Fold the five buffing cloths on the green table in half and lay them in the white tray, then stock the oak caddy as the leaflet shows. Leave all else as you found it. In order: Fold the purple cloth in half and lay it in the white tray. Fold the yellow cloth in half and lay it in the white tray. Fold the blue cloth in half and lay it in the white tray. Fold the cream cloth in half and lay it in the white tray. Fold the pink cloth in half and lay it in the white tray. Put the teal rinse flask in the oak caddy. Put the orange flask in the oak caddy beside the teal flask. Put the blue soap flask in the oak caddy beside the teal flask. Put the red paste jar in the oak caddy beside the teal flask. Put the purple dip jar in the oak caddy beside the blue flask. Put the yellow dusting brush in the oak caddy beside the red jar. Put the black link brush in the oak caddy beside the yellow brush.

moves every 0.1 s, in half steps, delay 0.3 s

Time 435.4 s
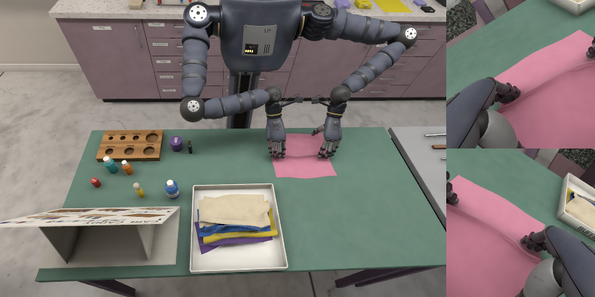C553 R571699405519598506505505400096t515488623i521604625m504605625r488607622l472605602e482651407 L612699406481598504494495600096t515512623i521395624m504395625r488393622l472396602e679614470

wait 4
R500500498490500500500t500506502i500496501m500495500r500495500l500497502 L501498496490502500500t500494502i500505501m500505500r500505500l500503502
R501500494482502498500t500509502i500495501 L502498492482502500500t500492502
R500500490486502499500i500497500m500495500r500496500l500496502 L500500490488502499500i500507500m500505500l500503502
R501500486t500505500i500497499m500495500r500496500l500496502 L499500487t500494500i500505500m500505500r500504500l500503502
R500502484t500503499i500499498m500495500r500496500 L500502484498500500500i500505500m500505500r500504500l500504502
R500502482t500503499i500496498m500495500r500496500l500496502 L502502482t500497500i500505500m500505500r500504500l500504502
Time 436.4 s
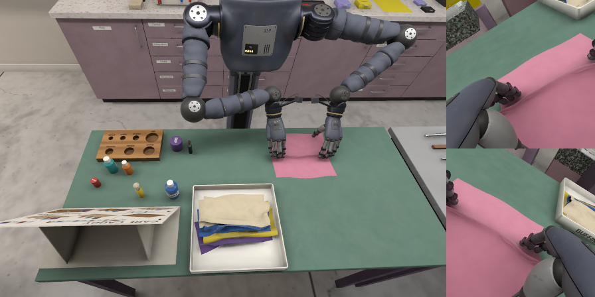C553 R571699404519598499504499400093t515492624i521598627m504602625r488602622l472602603e483651407 L612699405481598497495502600094t515508624i521399625m504398625r488397622l472398604e680614471

R500502484t500504500i500499499m500495500r500496500l500495503e497492495 L500502484t500496500m500505500r500504500
R501502484t500506500i500495500m500495500r500495500l500493503e497490493 L500502484t500495500i500505500m500505500r500504500l500503501
R500502484498500500500m500495500r500495500l500497501 L501502484m500505500r500504500l500504502
R500504484t500505500i500498500m500499500r500492500l500496501 L501502484t500496500i500505500m500505500r500504500
R501504486t500518500i500492500m500495500l500498501 L500502484t500496500i500504500m500505500r500504500l500506502
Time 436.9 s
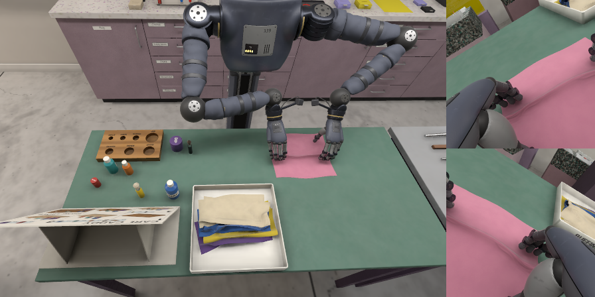C553 R571699400519598497504496400079t515500624i521593625m504595625r488597622l472596606e482650406 L612699400481598495496504600079t515500625i521408625m504405625r488403622l472403606e679615468

R501504488t500506500i500495500m500495500l500497500 L499504485498500500500t500496500m500501500r500509500l501507501e499496485
R500504492i500495500m500495500r500495500 L500506490t500483499i500509500m500504500
R499506494498500500500t500499500m500499500 L501506494t500499500i500501500m500501500r500505500
R500508498t500498500m500497500 L500508498t501486499i500509500m500507500r500502500
R500506500t500501500i500497500m500496500r500497500l500497500 L500506500t500502500i500501500m500503500r500503500l500503500
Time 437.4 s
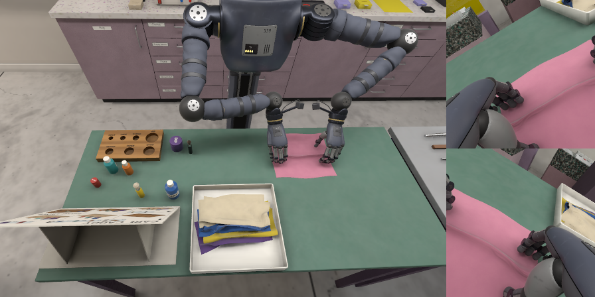C553 R571700395519598496504495400056t515515624i521584625m504588625r488588622l473587610e482649406 L613700396481598495496505600066t515494624i521414625m504412625r488411622l472412609e678615464

Rm500495500 L500508502m500505500r500503500
R500508500t500505500m500499500r499495500l500495500 L500508498498500500500t500495500i500502500m500501500r500508500l500507500
Rt501518498i500492499m500497499 Lt501484498i500509499m500504499
R500506500498500500500t502525496i500488499m500495499r500496500l499497500 L502508500498500502500t502476496i500512498m500505499
Rt503535491i500483497m500491498r500497500l499497500 L502508498t503466491i500516497m500509498r500503500l500503500
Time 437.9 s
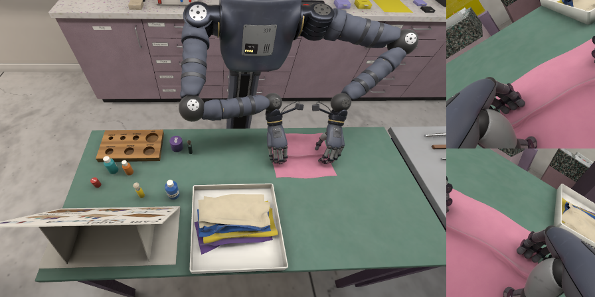C553 R571701395520598495504495400054t515512624i521581625m504583625r488582622l473584609e482649406 L613701395481598494496505600051t515485624i521420625m504417625r488418622l473416609e678615463

R500504498498500502500t503533488i500481496m500487498r500493500l500494500 L501506496496500499500t503469490i500514497m500510499r500504500l500505500
R500504500498500502500t502521492i500485496m500488498r500492500l500491500 Lt502480492i499514497m500511498r499506500l500508500
R500504502498500500500t497478508i500507503m500500502r500496500l500497500 Lt498522508i500493503m500500502r499503500l500504500
Rt497480508i500506502r500492500l500494500 L502504502498498502500t498519508i500493503r499506500l500506500
R501504504500500500500t498490505i500501501m500502501r500491500l500494500 L502504502t498511505i500497501m500498501r500507500l500505500
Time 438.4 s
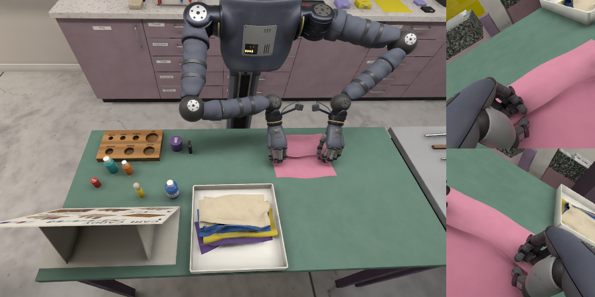C553 R571702394519598494504493400006t518546617i521562623m504573623r487576621l472578609e482650406 L613702395481598493496507600007t517454617i521438623m504427624r488427621l473424609e678616464

R501504504t499492502i500500501m500496501r500493500l500497500 L501504504500500500500t499508502i500499501m500504501r500505500l500502500
Rt500493502r500494499 Lt499509501
Rt500493502r500494499 Lt498510502
Rt500497501i500498500m500496500r500494499l500498500 Lt499505502i500503500m500504500r500503500l500502500
Rt500502500i500496499m500498499r500494500l500494500 L501506504t499498500i500505499m500502499r500506500l500506500
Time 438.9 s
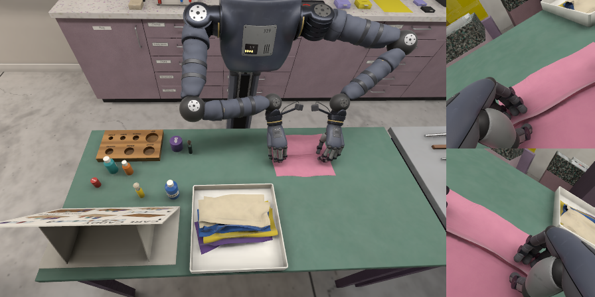C553 R571701394519598492504491400019t515534623i521565625m504570625r487571623l473568609e482650406 L613701395481598490496509600019t516466623i521434625m504430625r487432622l473432609e678616464

Rt501511496i500491497m500495498l500494500 Lt501487496i500510497m500505498
Rt502519493i500488496m500493497l500495500 Lt502479493i500513496m500506498r500505500l500505500
Rt501514495i500492498m500495499 Lt501486495i500508498m500504499r500503499
Rt499488504i500507503m500500502r500503500l500503500 Lt498513504i500493502m500499501r500498500l500496500
R500504502500500498500t499487504i500506502m500504502r501500500l500499500 Lt499509503i500497501m500498501r500501500l500501500
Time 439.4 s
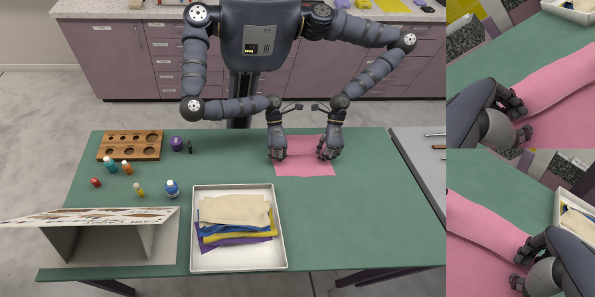C553 R571701394519598492504491400015t515535623i521562625m504567625r487562622l473564609e482650406 L613701395481598491496509600014t516465623i521439625m504435625r487437622l473436609e678616464

Rt500502500i500498500m500499500r500499500l500497500 Lt500499500i500502499m500501500r500501500l500503500
Rt502521492i499488496m500495498r500498499 Lt502484494i500509497m500504499r500502499
Rt502523491i499487495m500494498r500497499 Lr500503499
R502504502t503524488i499486494m500492497r500496499l500499500 Lt502481491i499510496m500506498r500504499
Rr500498500l500499500 Lt503476487i499514494m500506497l500501500
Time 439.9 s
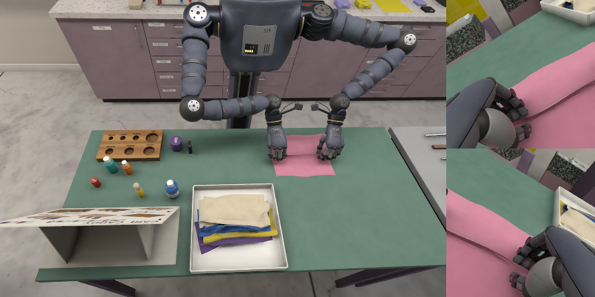C553 R571701394520598492504491401012t515535623i521561625m504563625r488562621l473562609e482650406 L613701395482598490496509600010t516463623i521440624m504437624r488437622l472438609e678616464

Rt504524487i500484494m501493498r500497499 Lt503475487i499515494m500506498
Rt504525486i500482493m501492498l500498500 Lt504475486r500504499l500501500
Rl500498500 Li499518493m500505498l500502500
Rt503526485i497481492m500491497l500498500 Lt504475486m501506498
Rr500499500l500498500 Li500519493l500502500
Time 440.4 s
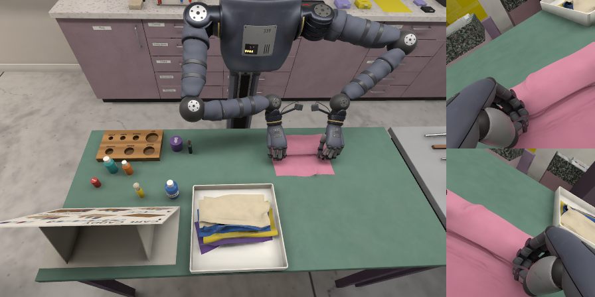C553 R571702394520598492504491401000t516546621i521558624m504560624r488560621l473559609e482650406 L613701395482598490496509600000t516454620i521442624m504443623r488439621l472441609e678616464

Rt503527485m500491497 Li501520492m501506498
Ri498480492 Lt505474485m500507497l500501500
Rm501491497r500499500l500499500 Ll500501500
Rt504527484i499479491m501490496l500499500
Rl500498500 Li498521491
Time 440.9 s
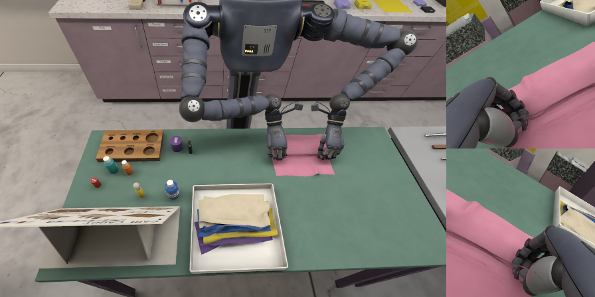C553 R571701394520598492504491401000t516546621i521557625m504559624r488558620l473556609e482650406 L613702395481598491496509600000t516453621i521442625m505444623r487441620l472443609e678616464

Rr500499500
Ll500501500
Lt504475486i493518492m501508497
Rr500499500 Li492516493r501502500
Lt504476486i494518492
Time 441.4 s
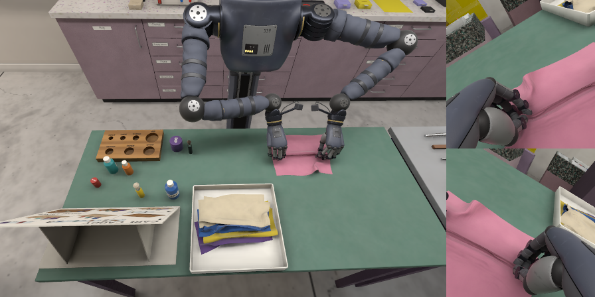C553 R572701394520598492504491401000t515546621i518558625m504558624r488556620l473554609e482650406 L613702395481598491496509600000t516452620i527445624m504444623r487441620l472444609e678616464

Lt506476486i499521491m500509497r500502500l500501500
Rr500499500
Lt507475485r500502500
Li499522490l501501500
Rr500499500 Lm501511496r500502500
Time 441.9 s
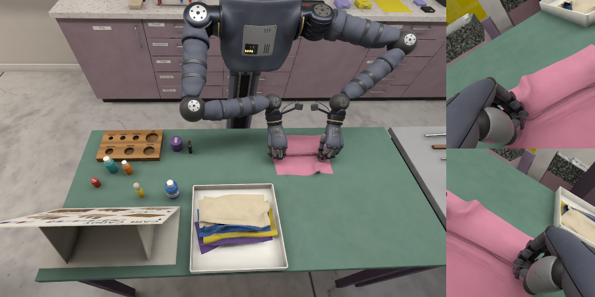C553 R572701395520598492504491401000t515546621i518558625m504558624r488555620l473554609e482650406 L612701395481598491496509600000t513451620i520443625m504443624r488443620l472446609e678616464

R498500502 L506502499
R498496502 L506498499r500502499
R498490500r500499500 L504492501r500502499l500501500
R498484500 L504486501t506474485
R498482500r500499500 L502482500
R498480500r500499500 L502480500
R498476500e502484490 L502478500t506474484m501511495
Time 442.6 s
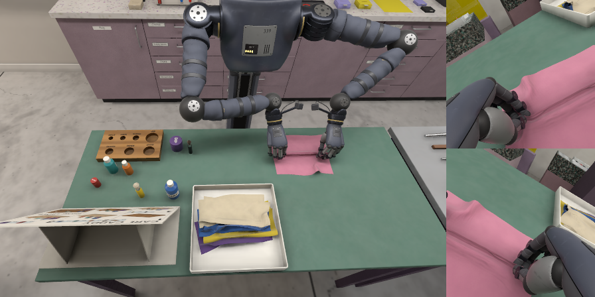C553 R572701395520598492504491400000t515546621i518558625m504558624r488554620l473554609e482650406 L612701395481598491496508600000t514451620i523444625m503443625r488447620l473447609e678616465

R498474500r500499500 L502474500
R498474500 L504474501
R498476500r500499500 L504476501
R498478500t504527484 L502478500
R498482500r500499500 L502482500
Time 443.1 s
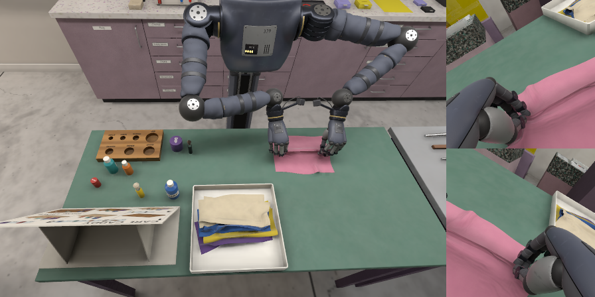C553 R572695395520598492504491400000t516546621i518558625m504558624r488553620l473554609e482647404 L612695395481598491496508600000t514451621i523444626m503443625r488448619l473448609e679614467

R500488500i502478490m500492497 L502486498
R500492500r500499500 L502490498
hold
Rt503527484i501477490r500499500
Rl500499500
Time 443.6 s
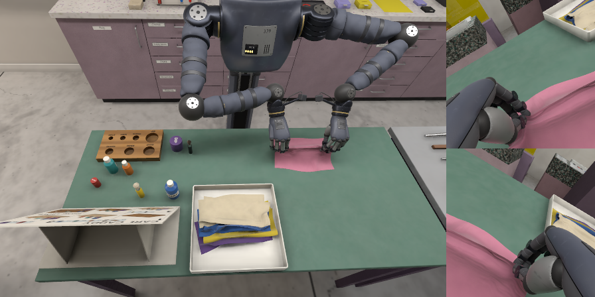C553 R572689395520598492504491400000t516547621i518558625m504556624r488551620l473554609e482645403 L612689395481598491496508600000t514451621i523444626m503443625r488448619l473448609e680612470

Rm501494497r500499500 Lt506475486
Rr500499500 Lt504482491i497517493m501508496r500499501
Rt502525485 Lt503490495i497513495m501506497r500498501
Rr500499500 Lt503492497i498511496m501505498r500498501
hold
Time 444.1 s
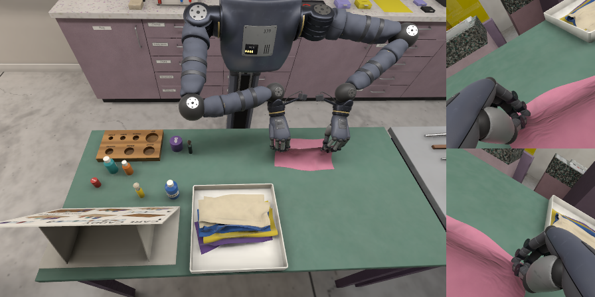C553 R571689395520598492504491400000t518550620i523559626m504552623r488550620l473554609e482645403 L613689395481598491496508600000t514451621i523444626m503443625r488448619l473448609e680612470

Rr500499500
Rr500499500
R500500502 Lm501506497
R499506506502500500500r500499500 L499506504502500500500
R500514510504500501500r500499500 L501514506504500501500
R499522514504500501500r501498500 L500522508504500501500
R498528518504500501500 L500528510504500499500
R498528518506500501500e501510506 L500528510506500499500
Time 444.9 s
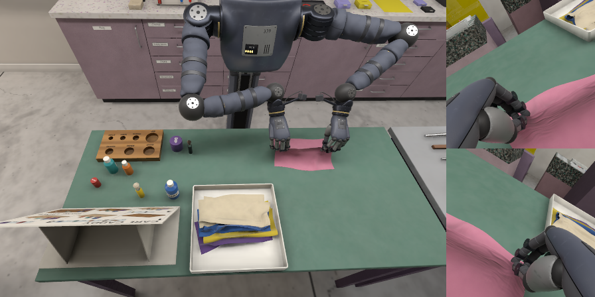C553 R571690395520598493504492400000t518550620i523559626m504552623r488548620l473553609e482645403 L613690396481598492496507600000t514451621i522443626m504443626r488446621l473448609e680612470

R498524518506500499500r500501500e501508506 L498524508506500499500
R499518512506500499500 L499518506506500501500
R498514508506500499500i496477490r499502501l499500500 L499512504506500501500t503492497m500505498r500499501
R499506504506500501500t499507498i497492498m500509503r498514504l496512502 L500506502t502507503i499498501m500493501r499488504l496488503
R500502500504500501500t496468507i498521503m499534506r498538506l496533501 L500502500504500499500t501538506i499471503m500471503r499469504l495471502
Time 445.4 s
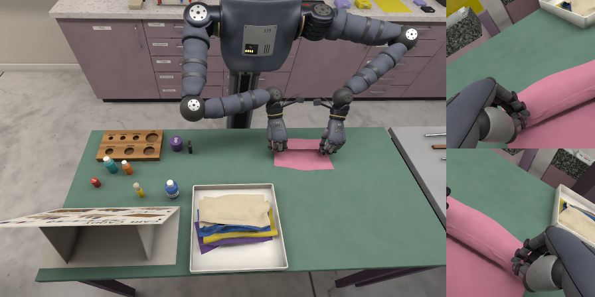C553 R571697400519598498504497400000t518550620i523559626m504552623r489547620l473553609e482649405 L612697398481598497496502600000t514451621i522443626m504443626r488446621l473448609e679614468

Rt496442504i495540500m500548503r498548502l499545495 L500500500t502558502i499456499m500457500r500457500l497455495
R500500500502500500500t499442501i498544496m500538500r501544497l503536491 L500498500502500500500t501551498r501464498l503462491
R500498500t500463496i499528495m501520498 L500498500502500500500i500477495m500481497r501479497l504478492
R500498500502500500500m500510498l502508496 L500498498502500500500t500511497m500490498r500490498l503492496
R500498500502500498500l500505497 L498498498502500500500l501497498
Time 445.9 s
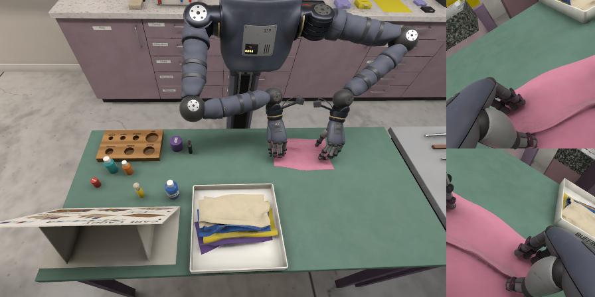C553 R571698401519598502504501400062t515512627i522588629m504591628r486589625l469592608e482650406 L613698399481598501496499600070t515494627i521409628m504409628r487409624l468411609e679614466

R500498498502500498500 L498500500502500500500
R498500500504500501500 L500500500502500500500
R498500500 L500498500502500500500
R500498500502500500500 L500498500502500498500
L500500500502500498500
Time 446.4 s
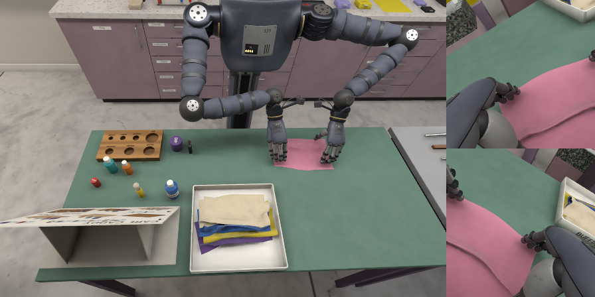C553 R571698401519598504504503400096t515488623i521606624m504606626r487606622l472604602e482649406 L612698398480598502496497600096t515512623i521394624m503394625r487394622l472398604e679614466

R500500498502500500500 L498500498502500500500
L500498498502500500500
R500498500502500498500 L500498500502500500500
R500498500504500499500 L500500500502500500500
L500500500504500501500
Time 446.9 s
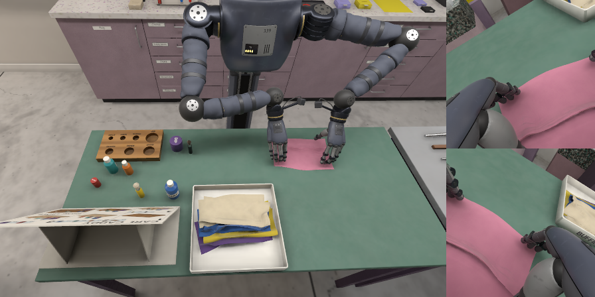C553 R571698401519598506504506400096t515488623i521606624m504606625r487606622l472604602e482649406 L612698398481598505496494600096t515512623i521394624m503394625r487394622l473399604e679613465

hold
R500500498502500500500 L498498498502500498500
L498498498502500498500
R500498500502500500500
R500498500502500500500 L500500500502500500500
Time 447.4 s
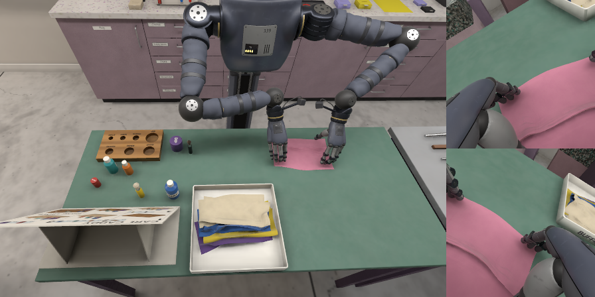C553 R571698401519598508504508400096t515488623i521606624m504606625r487606622l472604602e481649406 L613698398480598507496492600096t515512623i521394624m503394625r487394622l473399604e679613465

R500498500502500500500
R500500500502500500500 L500498500502500500500
hold
R500498500
R500498500 Le499496496
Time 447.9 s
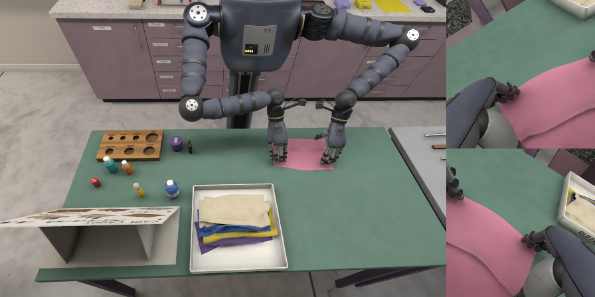C553 R571697400519598510504510401096t515488623i521606624m504606625r487606622l472604602e481649406 L613697398481598509496490599096t515512623i521394624m503394625r487394622l473399604e678613464

hold
hold
L498498500
R500498498
hold
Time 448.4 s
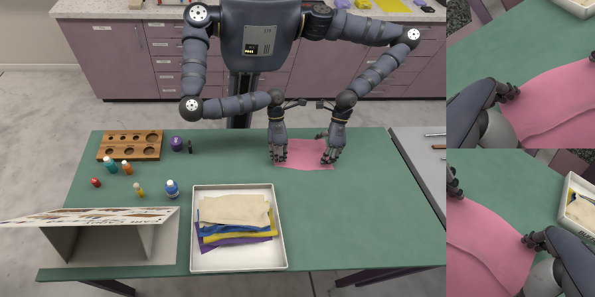C553 R571697400518598511504510401096t515488623i521606624m504606625r487606622l472604602e482649405 L613697398480598509496490599096t515512623i521394624m503394625r487394622l472399604e678612463

hold
L500500498
hold
hold
hold
R500506500502500500500 L500508500502500498500
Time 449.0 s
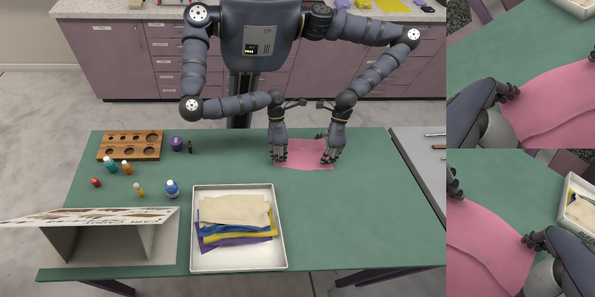C553 R572697400518598511504510401096t515488623i521606624m504606625r487606622l472604602e482649405 L612697398480598509496490599096t515512623i521394624m503394625r487394622l472399604e678612463

R502512500504500501500 L500514500504500499500
R502514500 L500516500
R500514498 L500512498
R499508494e498496498 L501508494
R499506485502500500500m500501500 L501508488m501499500
R499506475 L500508480m501498500
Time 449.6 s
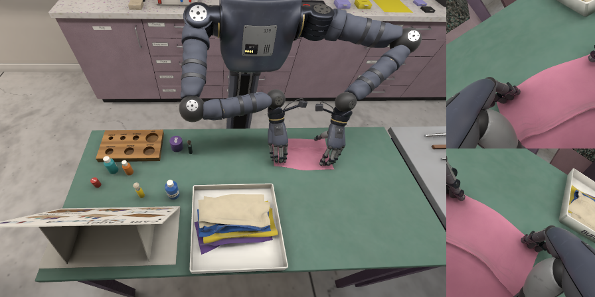C553 R572699400518598512504512401096t515488623i521606624m504606625r487606622l472604602e482650406 L612699397481598511496488599096t515512623i521394624m503394625r487394622l472398604e678613461

R500506471m500504500 L501508476m501495500
R501506467m500508500 L502508472m500491500
R500506463m500510499 L502506470m500489499
R500506461m500511499 L501508467m499487499
R501506459m499512499 L503508466m499487499
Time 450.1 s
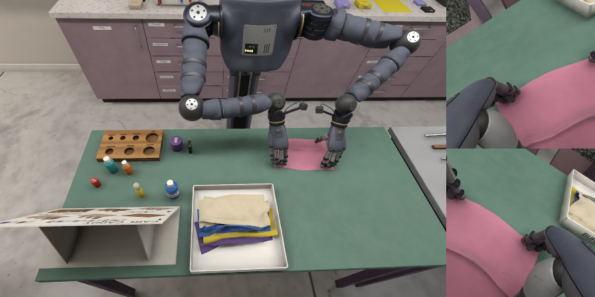C553 R572699397518598512504512401096t515488623i521606624m504599626r487606622l472604602e482648405 L613699394481598510496489599096t515512623i521394624m504401625r487394622l472398604e677613459

R501506459m499511499 L503508466m499487499e491492474
R499506459m499511498 L504508464m499487498
R499508459m499510498e499488494 L504508464m499487498
R499506459 L503508466
R500506461 L503508468
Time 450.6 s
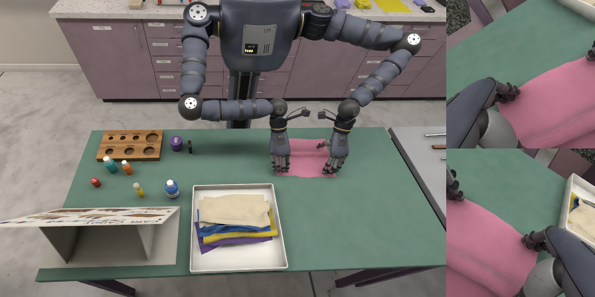C553 R572699388518598512504511401096t515487623i521606624m504604626r487606622l472604602e481647404 L613699387481598510496489599096t515512623i521394624m505397626r487394622l472398603e675612453

R500506463m499506499 L502508470m499493499
R501506467 L502508472m499494499
R501506469m499504499 L502508474m499495499
R500506471m499503500 L503508478m499496499
R499506475 L502506482
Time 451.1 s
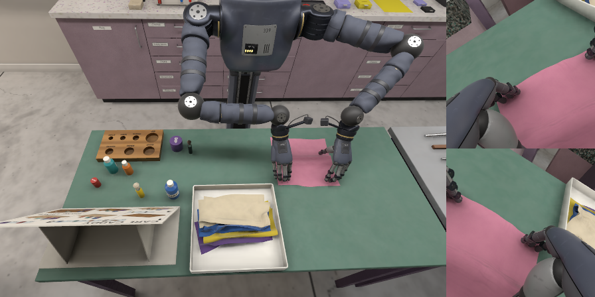C553 R573699379518598512504511401096t515487623i521606624m504609625r487606622l472604602e482645403 L613699379481598510496489599096t515512623i521394624m504390625r487394622l472397603e673612448

R500500484m499503500 L501502486m499496499
R500494492m500505499 L501494494
R500486502500500500500 L501486504500500500500m499498500
R499480516496500499500m501498500 L499480516m500503501
R497482532494500499500m501496501e494494499 L497482532496500501500m501505501
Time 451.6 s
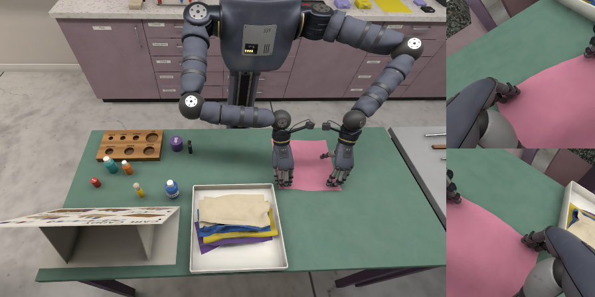C553 R573699373518598512504512401096t515488623i521606624m503609625r487606622l472604602e483644403 L613699374481598510496489599096t515513623i521394624m504390625r487394622l472397603e671612445

R496488544496500499500m500496501e492498500 L496488544494500501500m501505501
R497494551496500499500e497506503 L499496553496500499500
R499502553496500501500e501512506 L498502555496500499500
R499506551496500501500m500499500e503514507 L497506553496500499500
R500508547e503514507 L496508546496500501500
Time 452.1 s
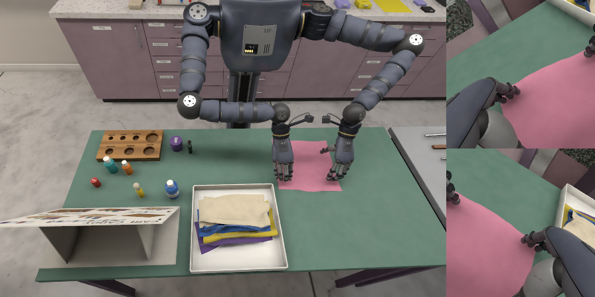C553 R572695379519598509504509400096t515488623i521606624m504608625r487607622l472604602e481643402 L613696380481598508496491600096t515513623i521394624m504392625r487394622l472397603e674611451

R499512534498500500500e503512507 L499510534
R499510522 L499510522
R500508510 L498508510
L500504502
hold
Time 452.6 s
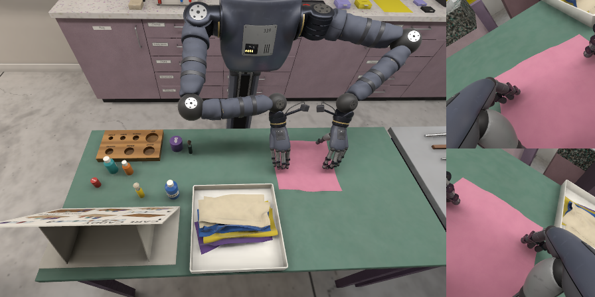C553 R572697391519598506504505400096t515488623i521606624m504606625r487607622l472604602e481646404 L613697392481598504496495600096t515513623i521394624m504393626r487394622l472397603e678613461

hold
R503506507500504500500 L504506499500504500500
R504512509500508500500 L508512500500508500500
R505514507500506500500 L506516499500508500500
R502512502 L502514500
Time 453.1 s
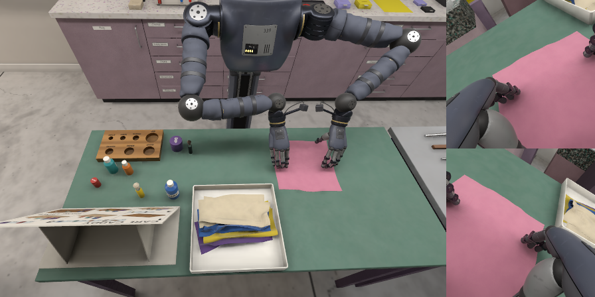C553 R572698393519598506503505400096t515488623i521606624m504606625r487607622l472604602e481647405 L613698394481598504496495600096t515512623i521394624m504393626r487394622l472397603e678613461

R499510504 L499508504
R497506505 L498508508
R498506508 L498508510
R500504510 L499506512
R499504514m499496501 L499506514m500504501
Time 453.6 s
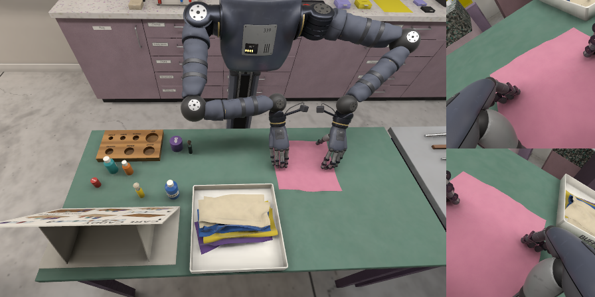C553 R573700395519598504500504400096t515488623i521606624m504608625r487607622l472604602e483649406 L614700394481598504500496600096t515512623i521394624m504392625r487394622l472397603e678613462

R499504514 L499506516m500506501
R499504514m499493501 L498504518m500508501
R499504514 L499504516m500509502
R499504512m499492502 L499506512m500509502
R500502510m499492502 L498504508
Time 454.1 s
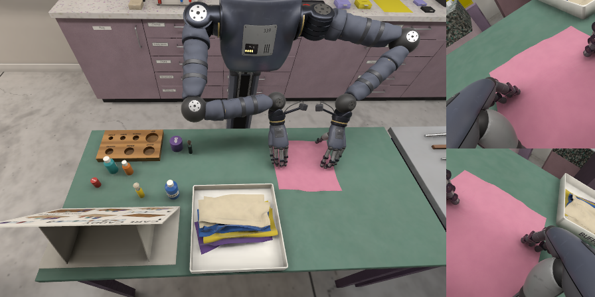C553 R573701397519598504500504400096t515488623i521606624m504610624r487607622l472604602e483650406 L614701396481598504501496600096t515513623i521394624m504389624r487393622l472397603e678614464

R499500506 L498500508m499510502
R499496504m499492501 L499496506
R499494504 L499496504m499507501
R500492502 L500494502
Rm501503500 Lm500498500
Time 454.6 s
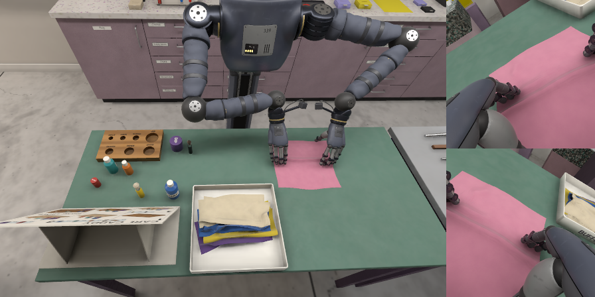C553 R573700399519598504500504400096t515488623i521606624m504606625r487607622l472604602e484651407 L613700398481598504501496600096t515513623i521394624m504395625r487393622l472397603e679614465

Rm501505500 Lm500495499
Lm501494499
hold
hold
hold
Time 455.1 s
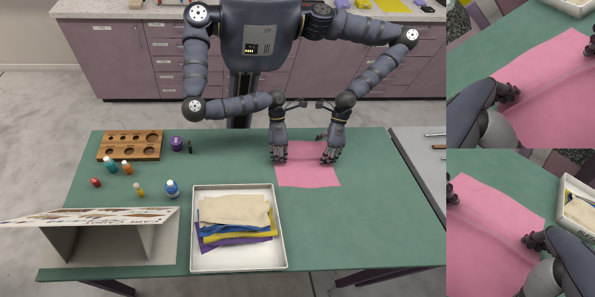C553 R573699399519598505500505400096t515487623i521606624m504605626r487607622l472604602e484650406 L613699399481598505500495600096t515512623i521394624m503396626r487393622l472397603e679613466

hold
R499498496490502500500t500502501i500498501m500499500r500499500l500499501e505494495 L499498496490502500500t500495501i500502500m500502500r500502500l500502501
R497498493482504500500t500504501r500494500l500496502 L498498491482502500500t500491503i500502501r500506500l500503502
R500500492488504499500t500517504i500491503m500496500 L500500490487502501500t500477504i499509503m500506501r500507500
R501502488496502499500t500507501i500494501m500494500r500495500l500496502 L501500488t500494500i500508501m500505500l500503502
R500502484i500495500m500496499r500495500l500496502 L500502484i500506500m500505500r500505500
